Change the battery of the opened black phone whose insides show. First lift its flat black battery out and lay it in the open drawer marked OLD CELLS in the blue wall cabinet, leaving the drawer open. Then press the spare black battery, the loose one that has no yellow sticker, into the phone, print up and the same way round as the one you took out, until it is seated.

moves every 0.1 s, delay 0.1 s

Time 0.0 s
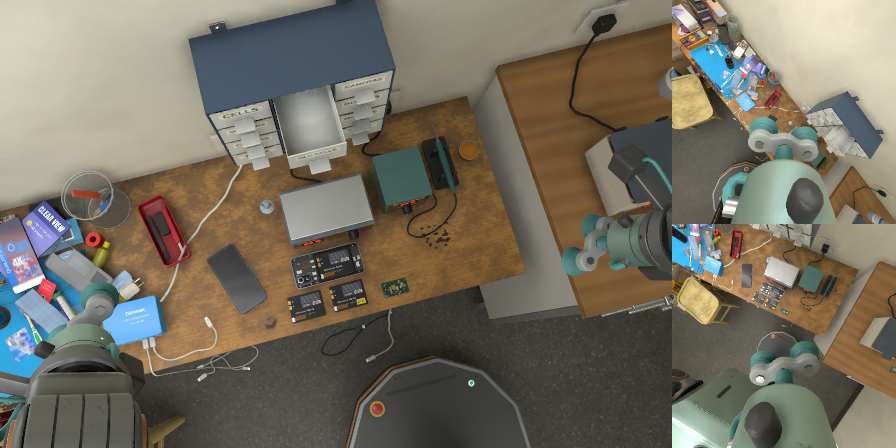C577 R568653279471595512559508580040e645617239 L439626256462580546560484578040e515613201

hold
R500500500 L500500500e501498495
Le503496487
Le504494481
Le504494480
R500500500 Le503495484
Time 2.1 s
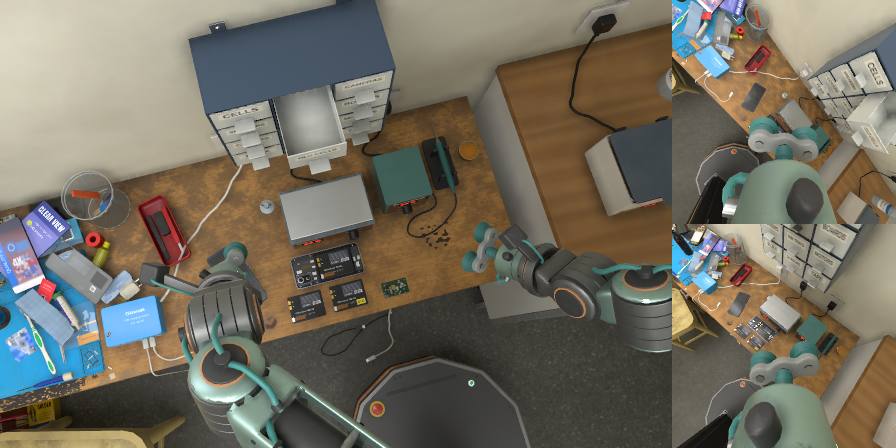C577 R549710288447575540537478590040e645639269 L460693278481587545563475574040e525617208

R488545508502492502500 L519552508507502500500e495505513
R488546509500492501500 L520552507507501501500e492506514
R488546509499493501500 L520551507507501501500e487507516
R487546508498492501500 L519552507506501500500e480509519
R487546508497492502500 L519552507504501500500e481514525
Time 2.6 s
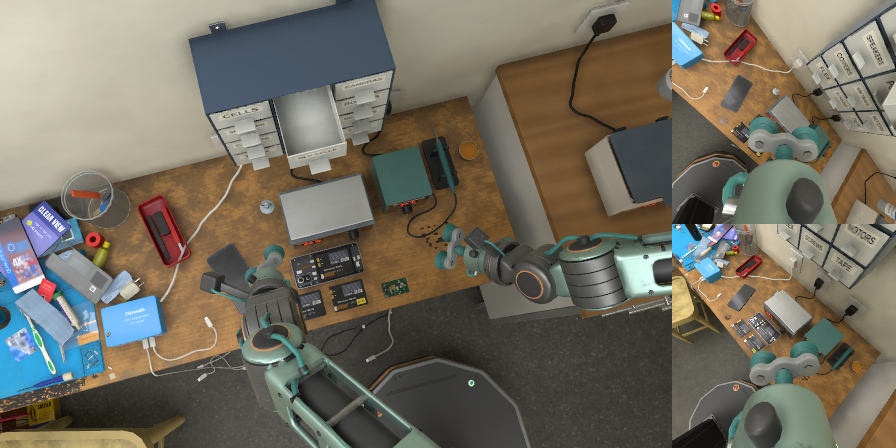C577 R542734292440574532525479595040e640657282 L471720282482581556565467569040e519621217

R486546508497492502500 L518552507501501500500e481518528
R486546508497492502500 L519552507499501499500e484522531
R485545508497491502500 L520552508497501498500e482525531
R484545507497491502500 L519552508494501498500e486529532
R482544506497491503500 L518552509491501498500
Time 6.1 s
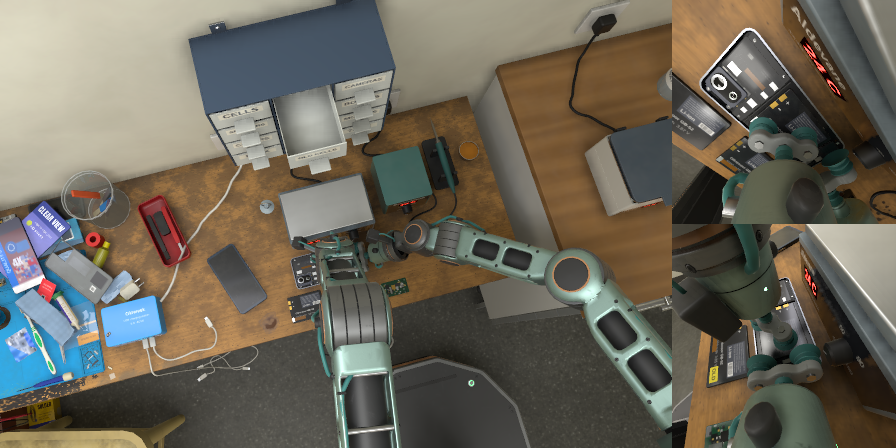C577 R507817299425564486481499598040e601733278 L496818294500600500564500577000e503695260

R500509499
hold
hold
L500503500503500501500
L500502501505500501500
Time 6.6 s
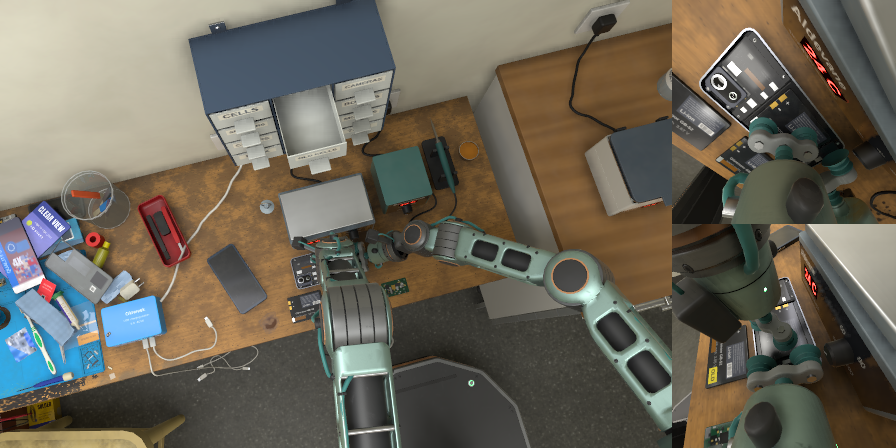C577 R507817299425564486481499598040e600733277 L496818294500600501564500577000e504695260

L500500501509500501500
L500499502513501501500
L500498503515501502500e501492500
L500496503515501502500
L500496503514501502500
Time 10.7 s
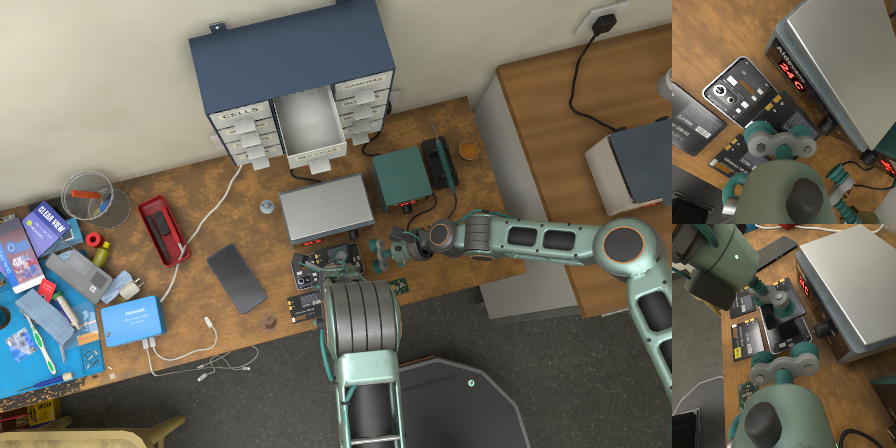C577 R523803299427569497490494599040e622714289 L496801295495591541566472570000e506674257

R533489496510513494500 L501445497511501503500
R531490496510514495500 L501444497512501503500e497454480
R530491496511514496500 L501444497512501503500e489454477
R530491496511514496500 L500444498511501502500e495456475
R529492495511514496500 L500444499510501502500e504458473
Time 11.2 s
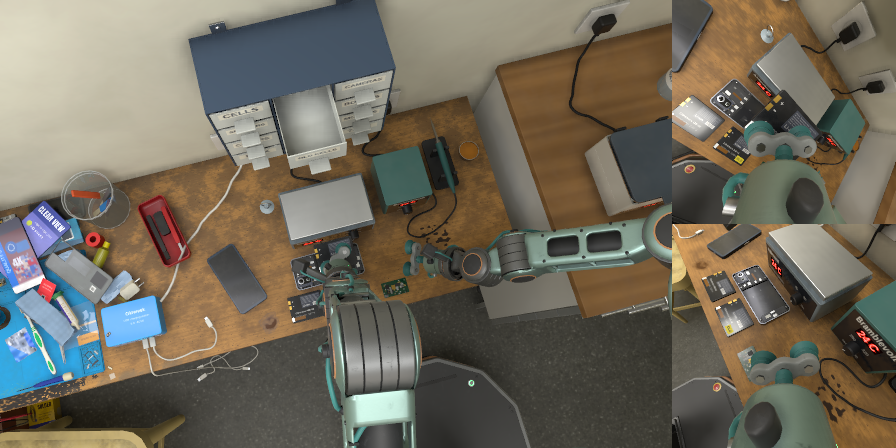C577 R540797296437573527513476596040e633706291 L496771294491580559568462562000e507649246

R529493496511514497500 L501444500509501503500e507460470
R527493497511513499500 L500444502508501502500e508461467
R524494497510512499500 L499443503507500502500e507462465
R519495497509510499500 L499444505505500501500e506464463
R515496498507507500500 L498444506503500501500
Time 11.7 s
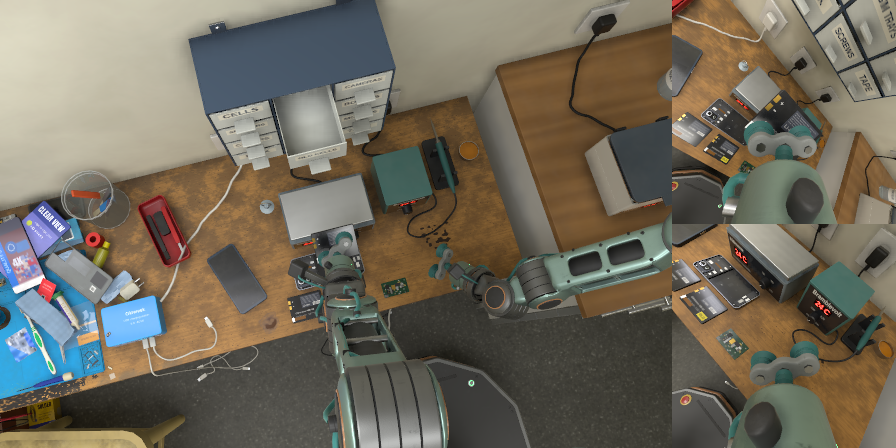C577 R554793294449567554533458584040e638707291 L496741294489570570570456556000e510628228

R509499499504504500500 L497444507
L498444509
L498444510
L497444512
L496445514499500500500
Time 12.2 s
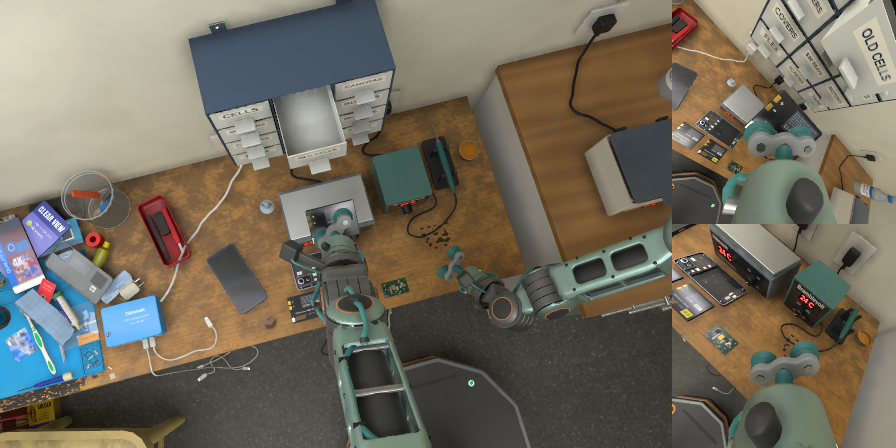C577 R558792294452564560538453580040e639707290 L495712299488569571571455555000e513616208

L495447517498500499500
L494450524496500499500
L492457531493500498500
L489471540488500497500
L487486547485500496500
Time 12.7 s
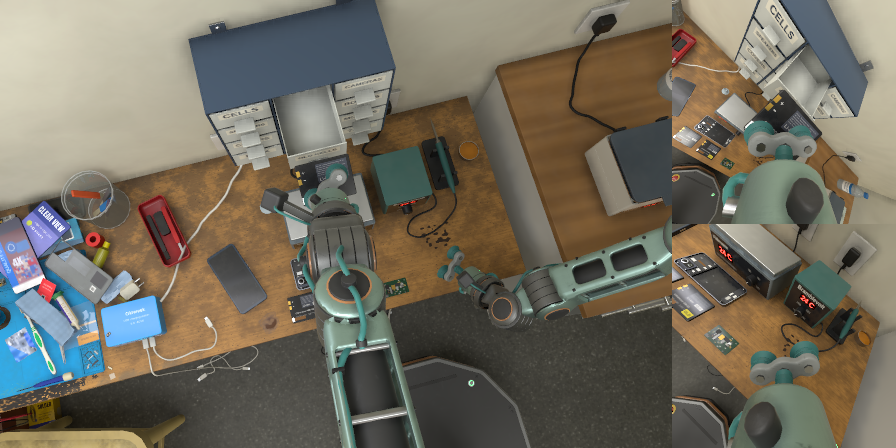C577 R558792294452564560538453580040e639707290 L492686311491575565569458559000e510616208

L487498547483500496500
L489504542484500496500
L492505532487500497500
L495504522491500498500
L497502511495500499500
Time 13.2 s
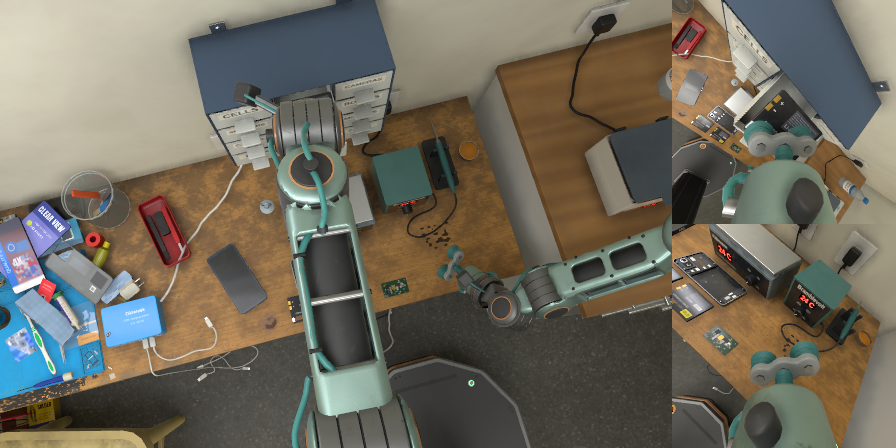C577 R557792294452564560537454580040e639707290 L486686332496591541567472569000e502632232

hold
hold
hold
hold
hold
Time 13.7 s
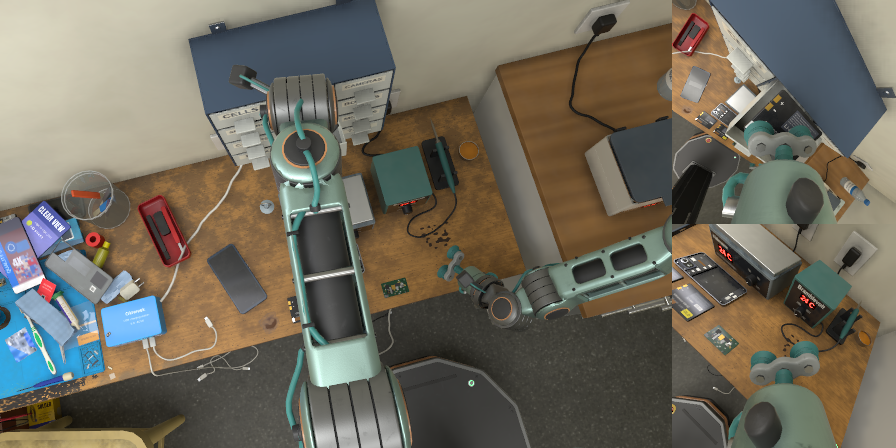C577 R558792294452564560537453580040e639707290 L486686334497592539567473569000e501634233

L501499500
hold
L501498499
hold
hold
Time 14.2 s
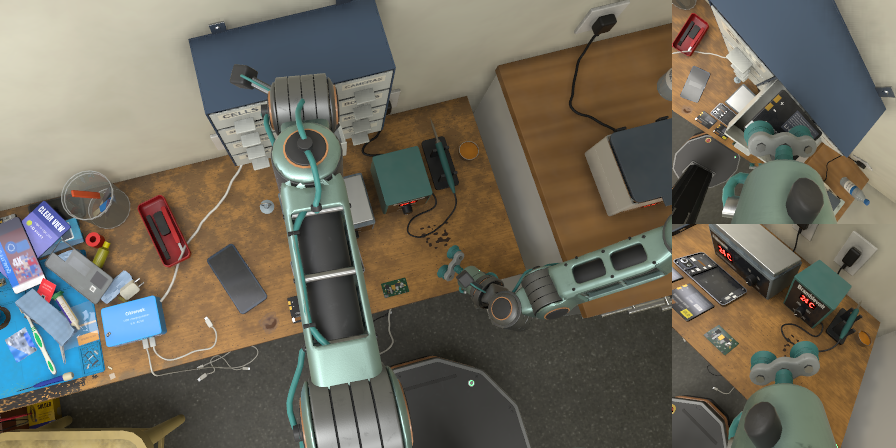C577 R558792294452564560537453580040e639707290 L486686334497592539567473569000e501633233

L500505500497500499500
L500510500494500498500
L499515500493501498500
L499519500493501498500
L500522499
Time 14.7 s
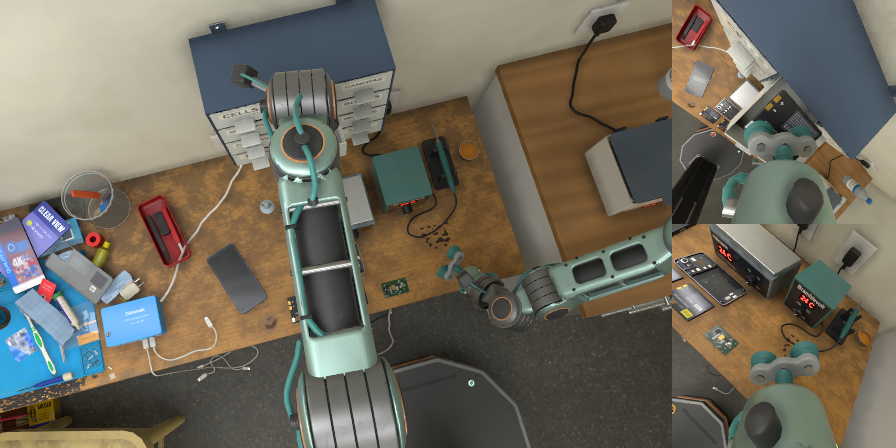C577 R558792294452564560537453580040e639707290 L486690334499595531566477571000e500638237

L500523499
L500522499
L500520500
L500517500
L500515500
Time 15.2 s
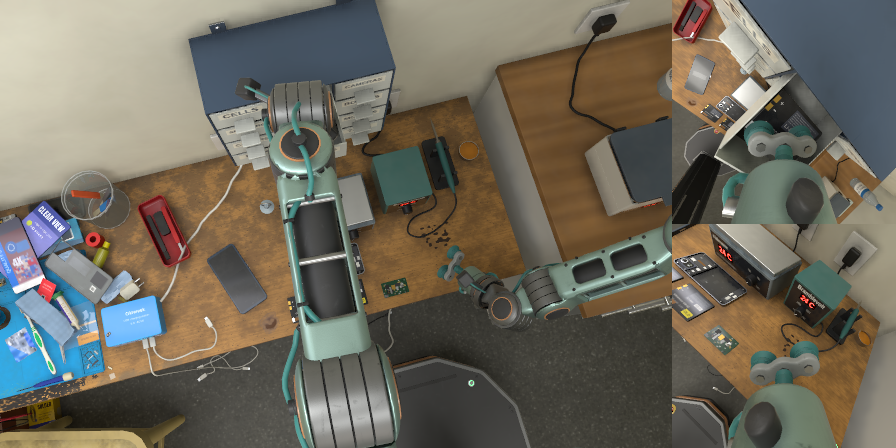C577 R558792294452564560537453580040e639707290 L486702334500596529566478572000e499640239

L500511500
L500507500
L500503500
hold
hold
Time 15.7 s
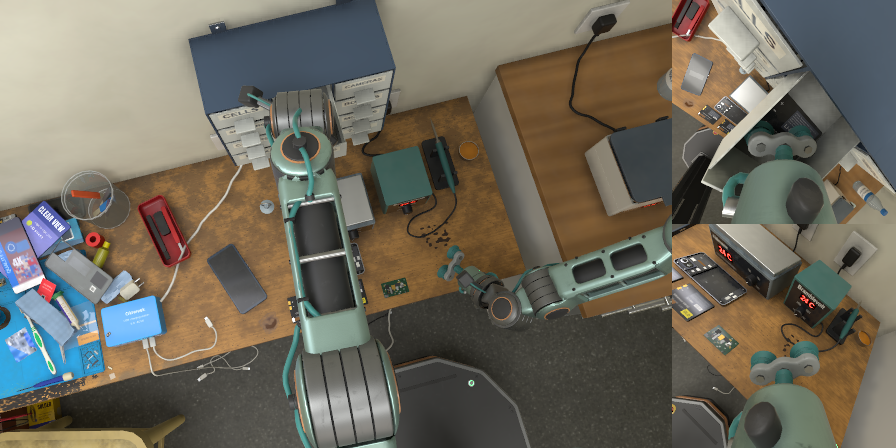C577 R558792294452564560538453580040e639707290 L486706334500596529566478572000e499641239

L500501500500500500530
hold
hold
hold
hold
hold
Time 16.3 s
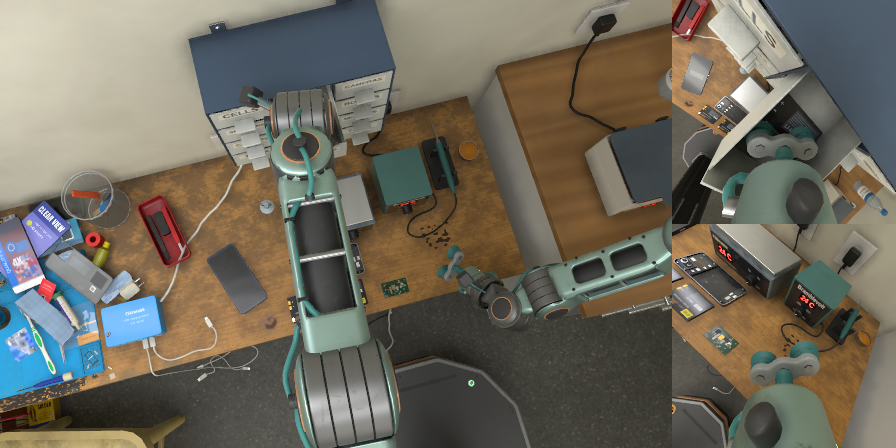C577 R558792294452564560537453580040e639707290 L486706334500596529566478572040e500641239

L500495500
L500487500502500501500
L500475500503500501500
L501463499505500501500
L502458492508500502500
L504458481512500503500
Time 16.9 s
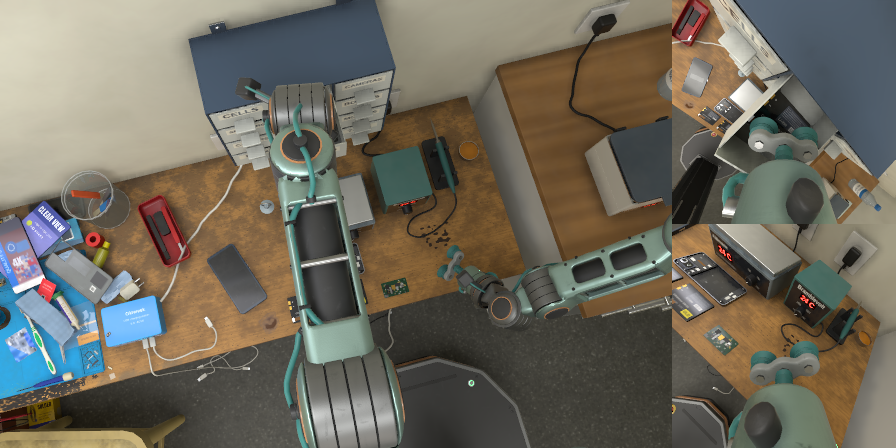C577 R557792294452564560537454580040e639707290 L486694334499594535567475570040e501634234

L508466469515500504500e515457451
L512479457518500505500e519457442
L513493449517500505500
L514503446515500504500
L512510453511500503500
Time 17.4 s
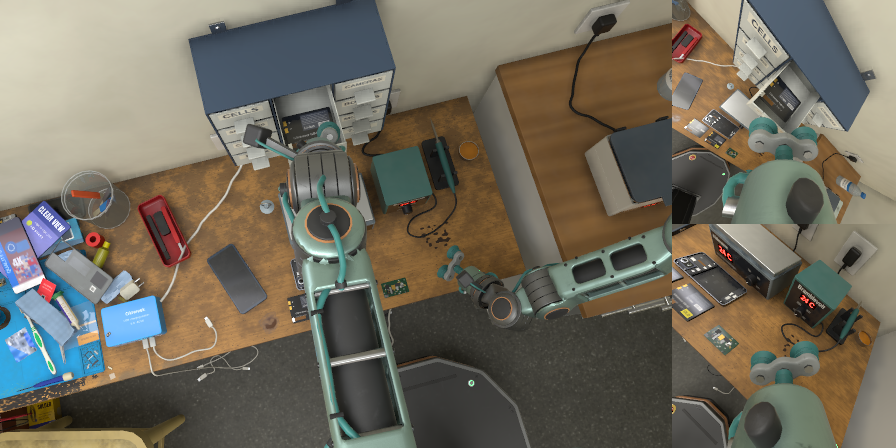C577 R558792294452564560537453580040e639707290 L491683313492579560569461561040e511614205

L509513464506500502500
L507515473503500501500e475493476
L506515475503500500500e444496477
L503521472503500501500e448500482
L501534468502501503500e475502493
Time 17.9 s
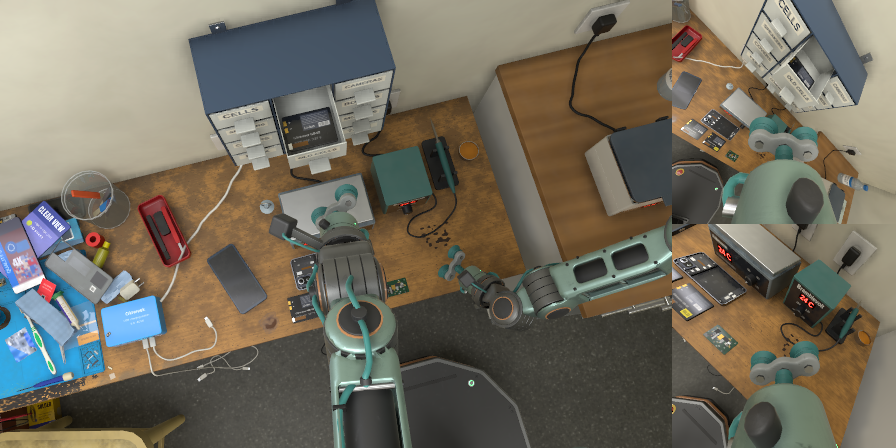C577 R558792294452564560538454580040e639707290 L496690296490572569570456556040e499611191

L502544470500502504500e491503505
R502500500 L501549475499502504500
L497553481499502504500
L493555484499502504500
L491555485498503504500
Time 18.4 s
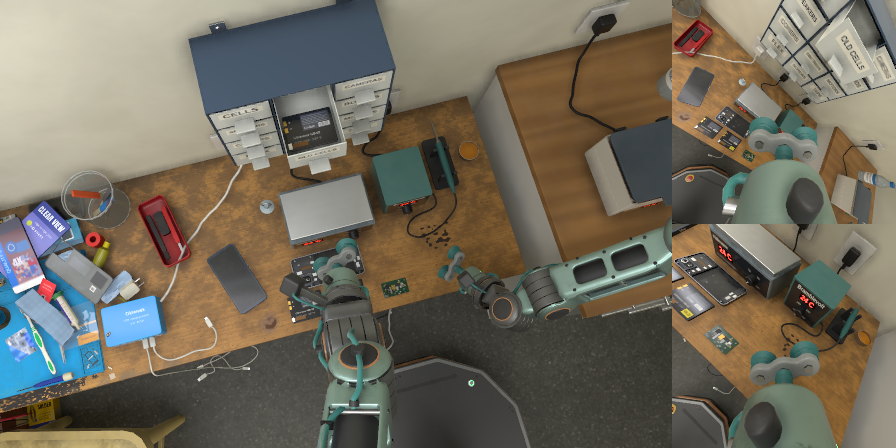C577 R558792294452564560538454580040e639707290 L496714282487570570575461553040e495615201

L491554486497503504500
L491554488497502504500
L491555490497503504500e493532549
L491555491495503504500e491536546
L490555492493503504500e486539541
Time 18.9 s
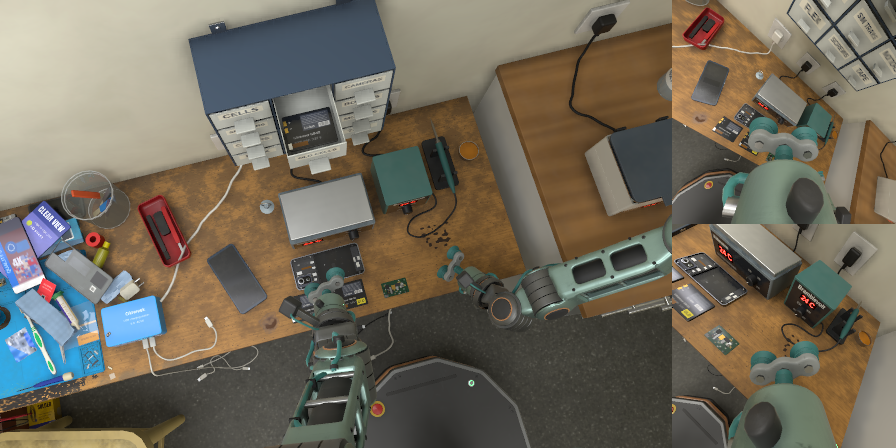C577 R558792294452564560538453580040e639707290 L491743275486573567580469551040e490630226

L489554492491504503500e482541535
L489554492489504502500e482540530
L490553494486504500500
L490551495483504499500
L491544497481504498500
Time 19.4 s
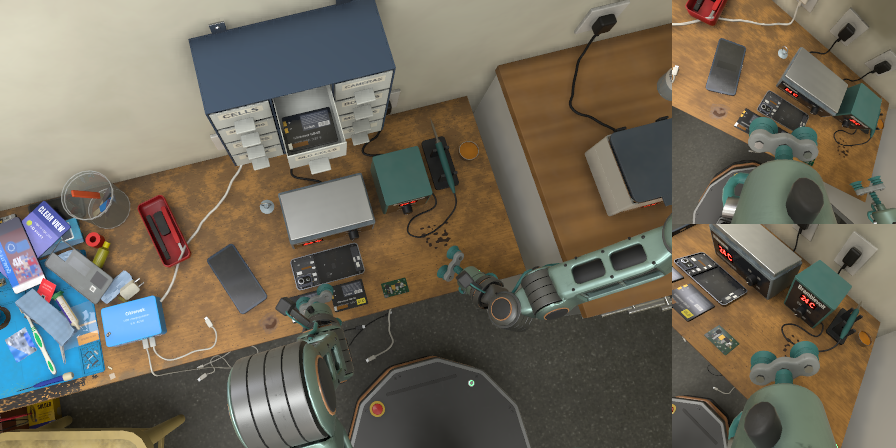C577 R557792294452564560537453580040e639707290 L485772272487585552585482550040e481651241

L492538498481504498500
L493532499481504497500
L494529499481504496500
L494525501482503496500
L495521501483503496500
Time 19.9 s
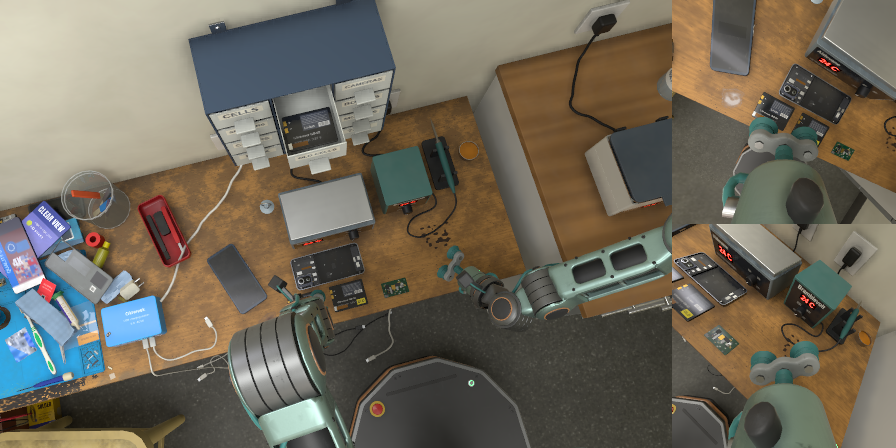C577 R557792294452564560537453580040e639707290 L481791271495598521588495547040e480663247

L496516501485503497500e509516510
L497511501488502497500e513513510
L498506501493501498500
hold
hold
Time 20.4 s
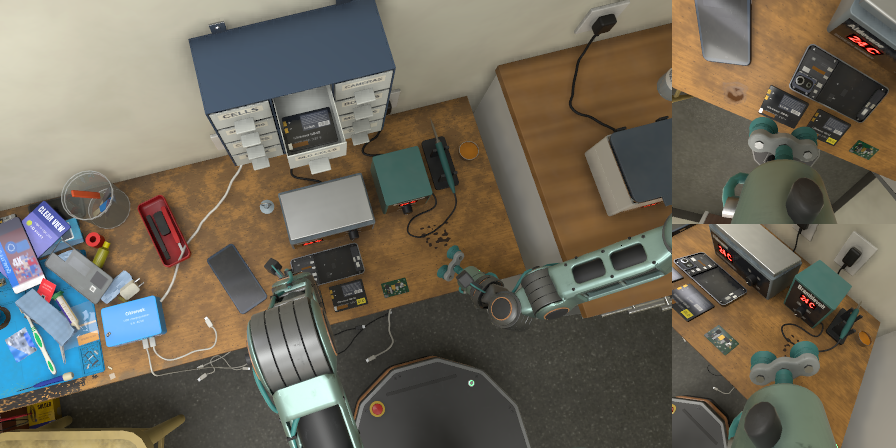C577 R558792294452564560538454580040e639707290 L479797272500600500589500545040e484669251

hold
L501509499e506508505
L501518499e514517510
L501526499e516525512
L500530500500499500500e519531513
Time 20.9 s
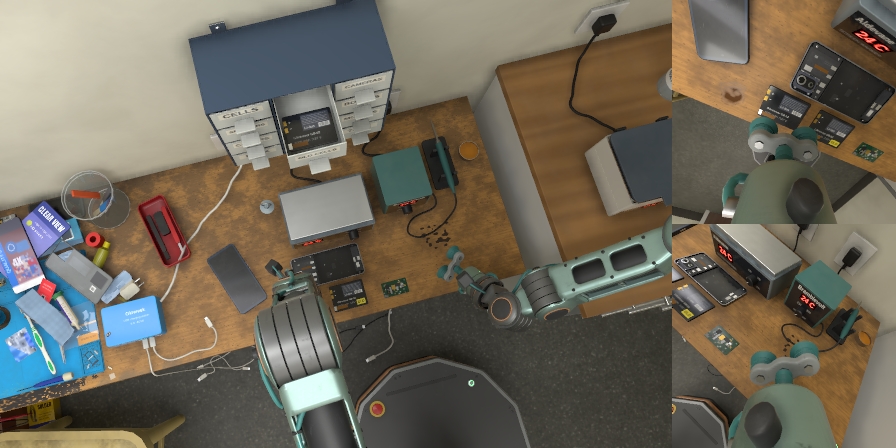C577 R557792294452564560537453580040e639707290 L480802271500600500589500545040e488675254

L500531499e516531511
L501529499e508528507
L501523499e507523505
L500517500e510517504
L500511500e509512503
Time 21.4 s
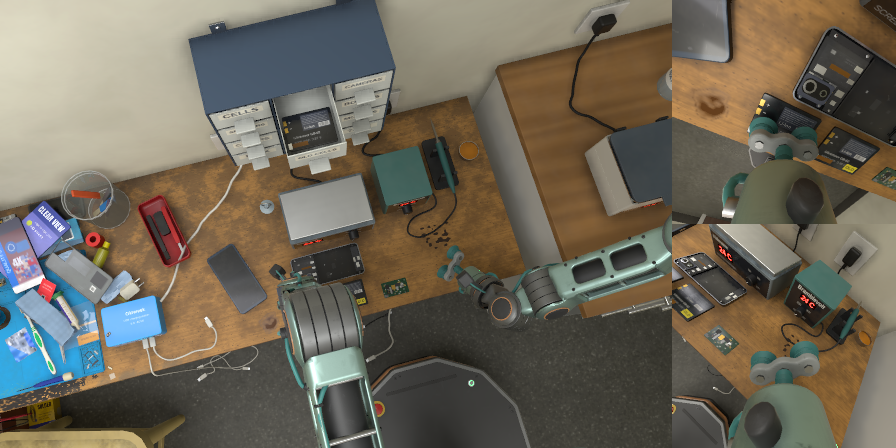C577 R557792294452564560537453580040e639707290 L480817271500600500589500546040e494689258

L500507500500500500460e502507501
L500504500e499503500
L500504500e499504500
Le500502500
hold
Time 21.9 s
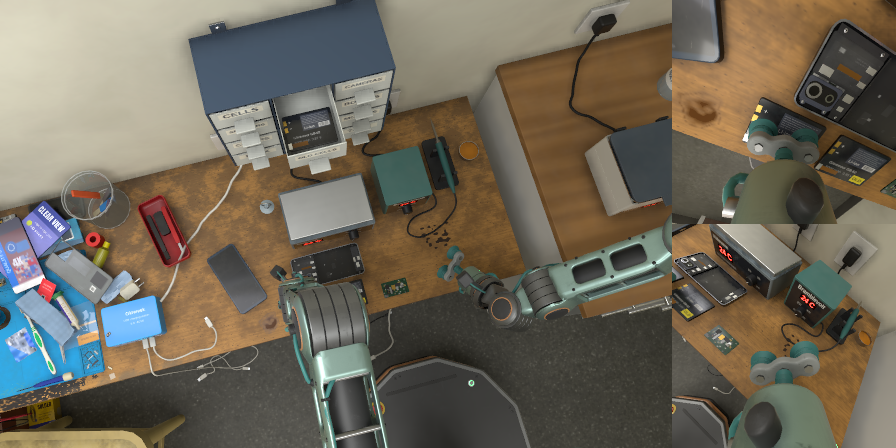C577 R557792294452564560537453580040e639707290 L480820271500600500589500546000e495691258

hold
hold
hold
L500495500
L501487501
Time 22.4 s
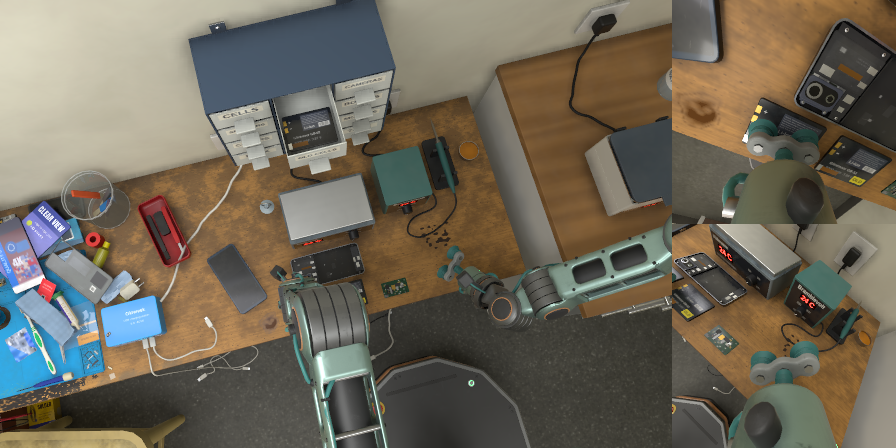C577 R557792294452564560538453580040e639707290 L480820271500600500589500546000e495691258

L503478505
L507473510
L514475520
L520482529
L523491535
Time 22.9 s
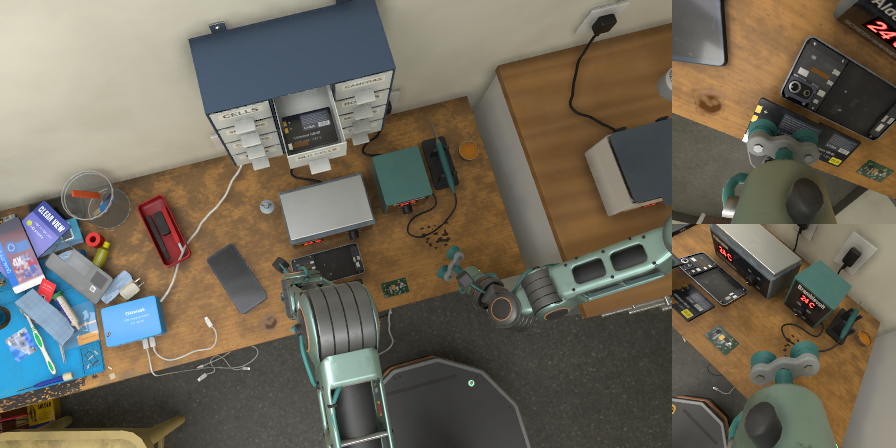C577 R557792294452564560538453580040e639707290 L484809277500600500589500546000e500681258

L523499537500499500500
L522508534
L519514528
L513517519501500500500
L507516510
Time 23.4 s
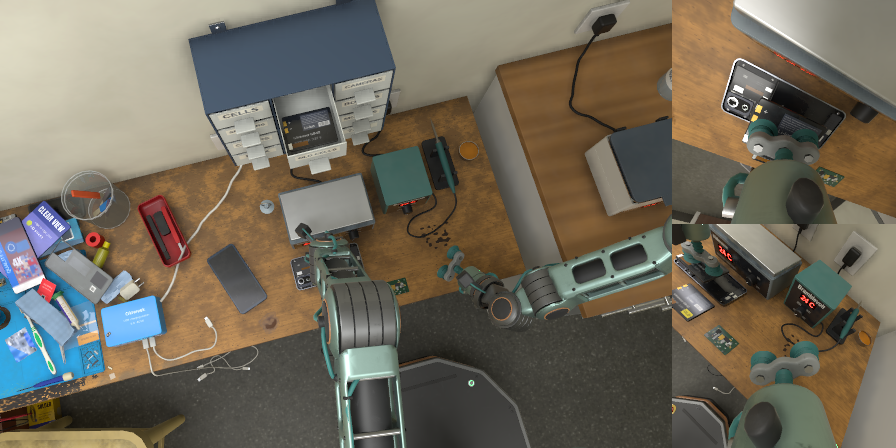C577 R557792294452564560537453580040e639707290 L495811294500600499589500546000e506690260

L502510503
hold
L499500500
hold
hold
L500503500
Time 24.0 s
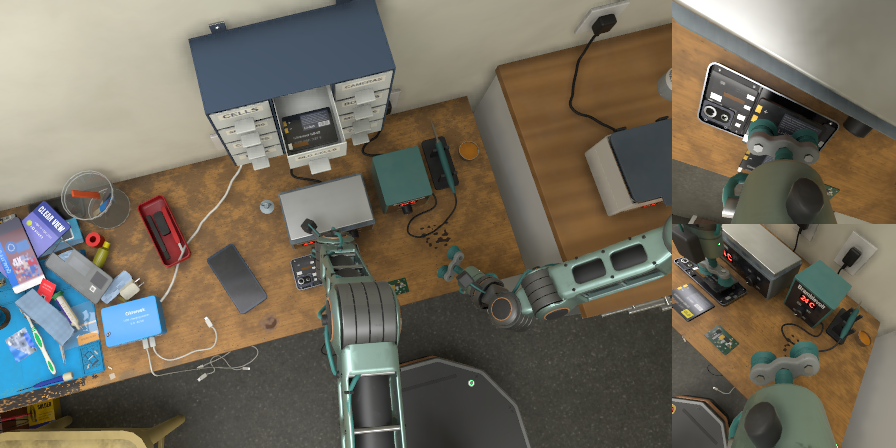C577 R558792294452564560538453580040e639707290 L496815296500600500589500546000e506692260

L500507500501500500500
L500508500
L499507500
L499505500
L500504500
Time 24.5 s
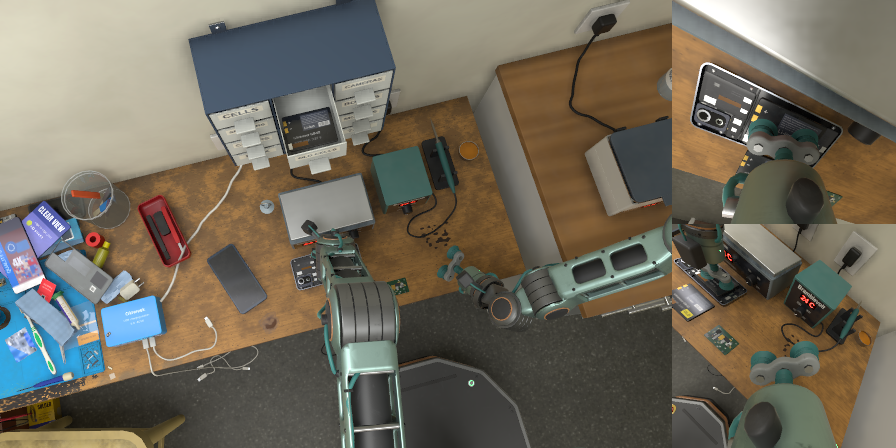C577 R557792294452564560537453580040e639707290 L496818296500600501589500546000e506696260

L501504500
L500504500
L500507500
L500509500
L500511500
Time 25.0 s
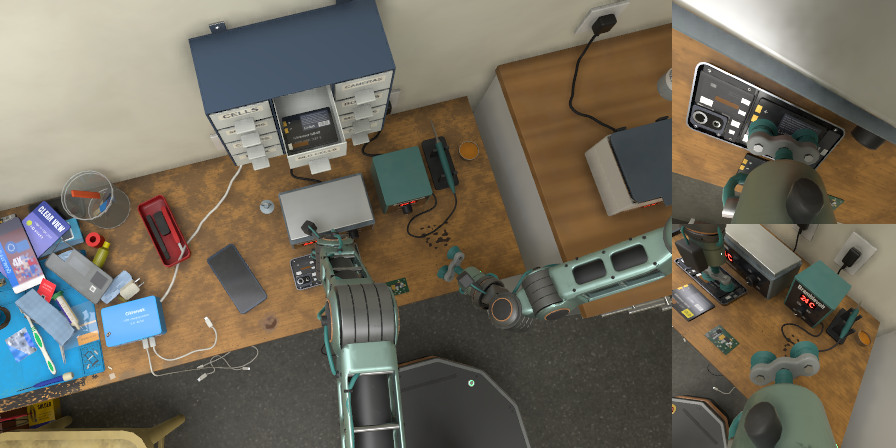C577 R558792293452564560538453580040e639707290 L496819296500600501589500546000e506697260

L501511500
L501512500
L501511500
L501507500
L501503500
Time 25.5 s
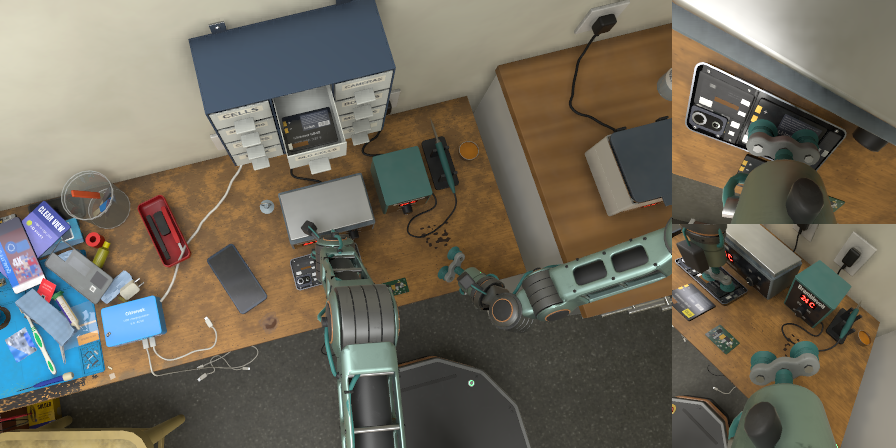C577 R558792293452564560538453580040e639708290 L496820296500600501589500546000e506697260

L501500500
L501498500
L500497500
hold
hold
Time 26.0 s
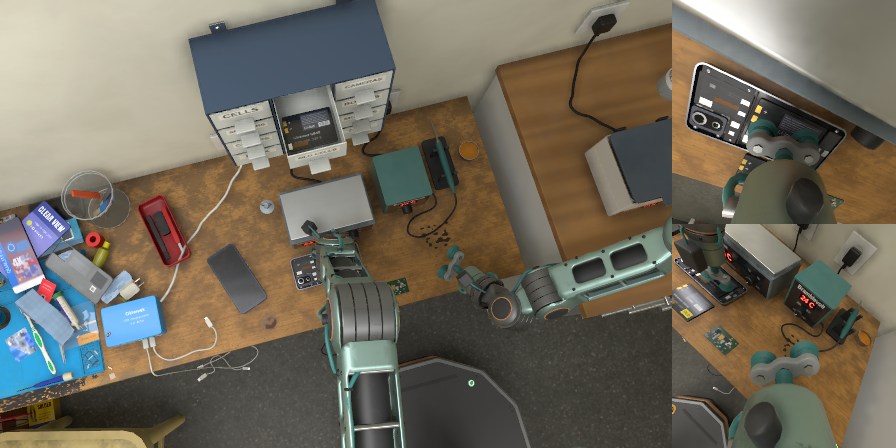C577 R558792294452564560538453580040e639707290 L496819296500600501589500546000e506696260

hold
L500501500
L500503500500500501530
hold
hold
hold
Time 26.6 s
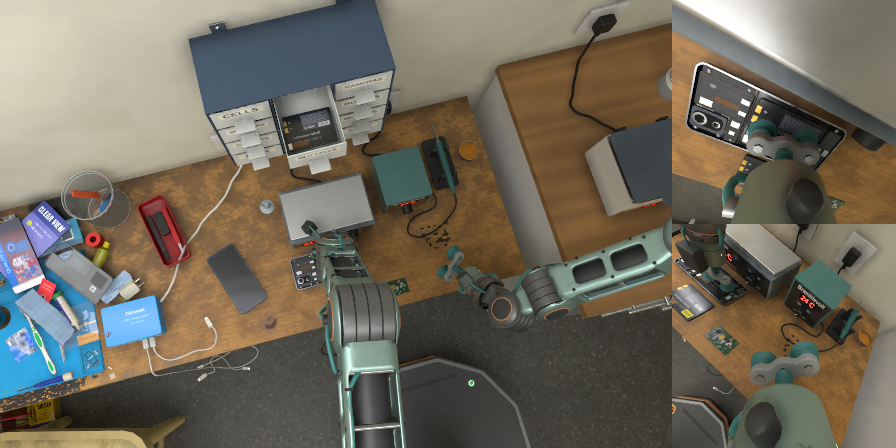C577 R558792294452564560537453580040e639707290 L496819296500600501589500546040e506697260

L500500499
L500494499
L500485498e499483499
L500473496502500500500e500470498
L500464492505500501500e504461497
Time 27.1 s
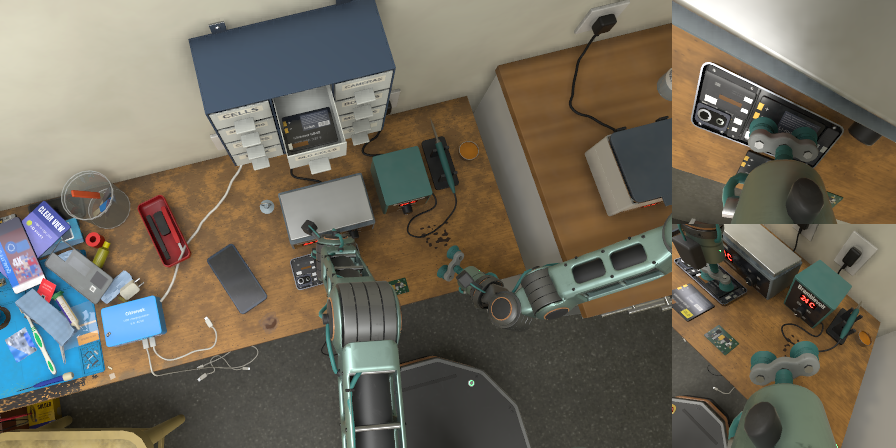C577 R557792294452564560537454580040e639707290 L496815296499600501589500546040e506690260

L500464483510500503500e509456494
L500468475515500504500
L498475471517500504500
L496481472518500504500
L495485473519500504500e500485496
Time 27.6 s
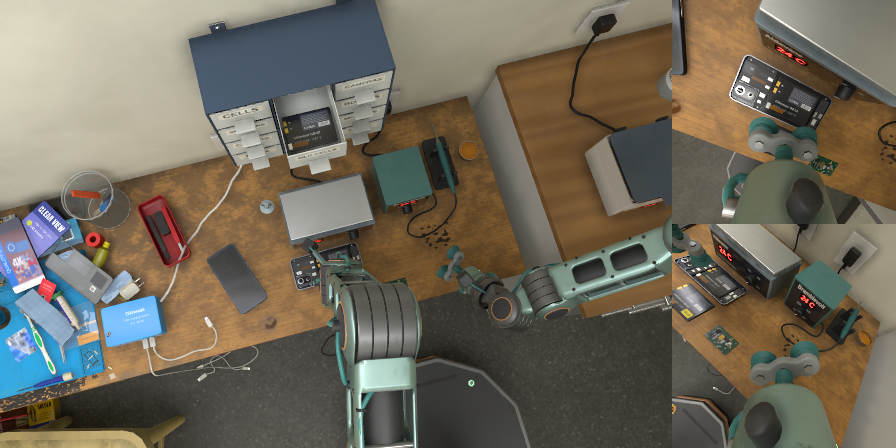C577 R558792294452564560538453580040e639707290 L495799285494597525589494546040e511671256

L495485474519500504500e488490497
L495485475519500504500e485495498
L495486475519500504500
L495487476518500504500
L496488478517500503500
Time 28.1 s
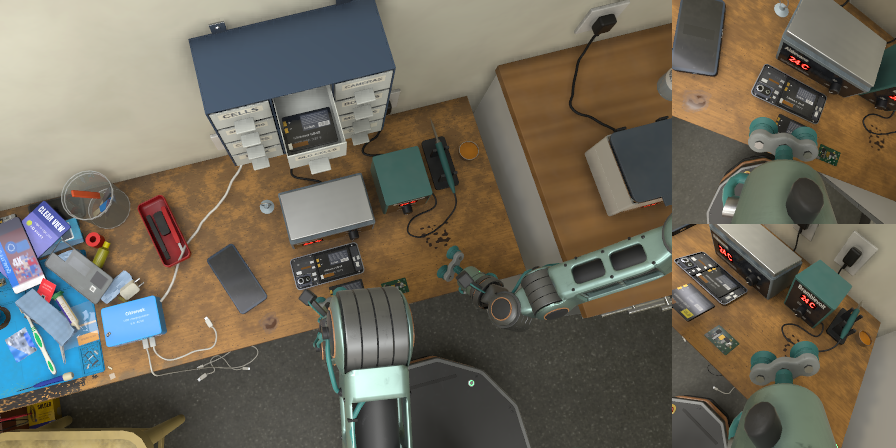C577 R557792294452564560537453580040e639707290 L493790271487582556589485542040e507669256

L497490482514501503500
L497493487510500502500
L498497493506500501500
hold
hold
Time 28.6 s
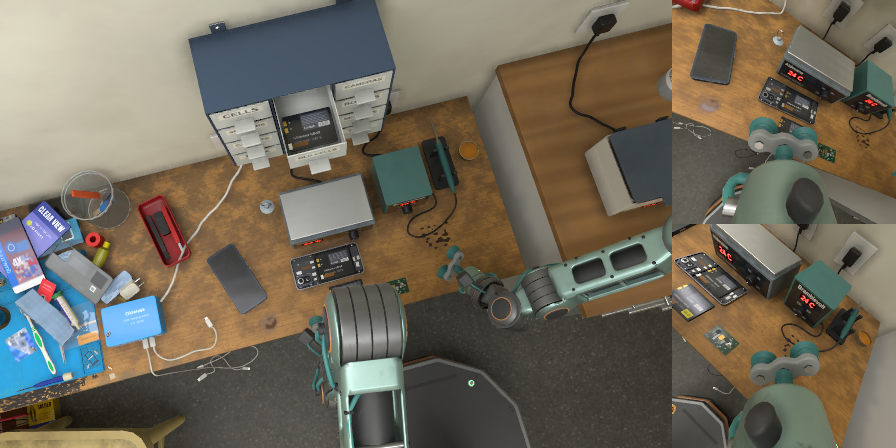C577 R557792294452564560537453580040e639707290 L492786264485570570590481539040e506674257

hold
hold
hold
L499501500
hold
hold
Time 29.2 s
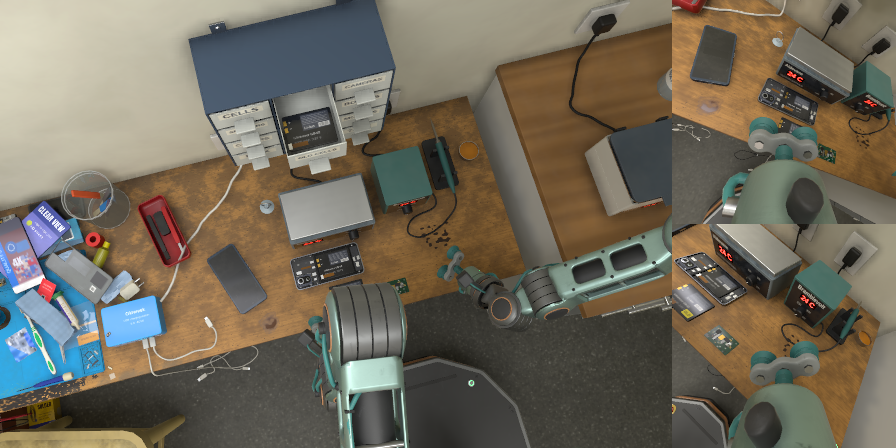C577 R557792294452564560537453580040e639707290 L491787264485570570590481539040e506674257

hold
hold
hold
hold
hold
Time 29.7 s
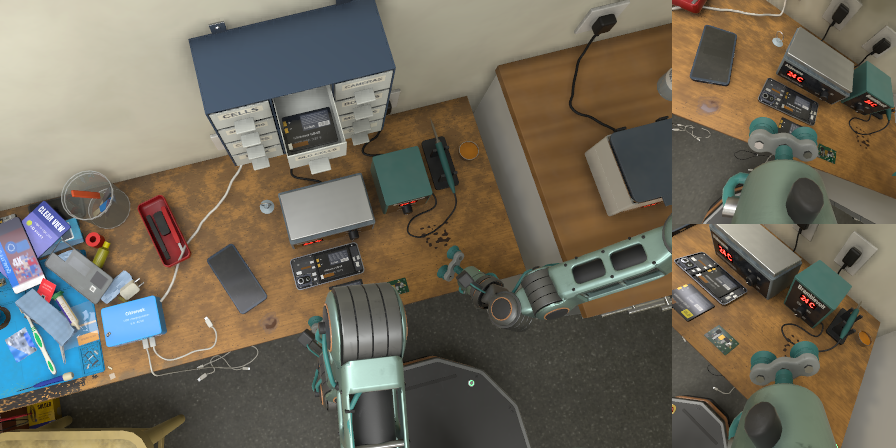C577 R557792294452564560537453580040e639707290 L491787264485570570590481539040e506674257

hold
hold
hold
hold
hold
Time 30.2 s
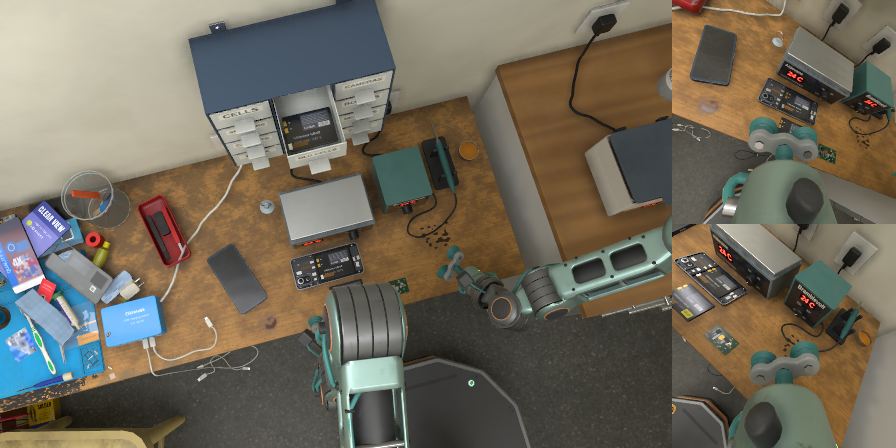C577 R557792294452564560537453580040e639707290 L491787264485570570590481539040e506674257

done
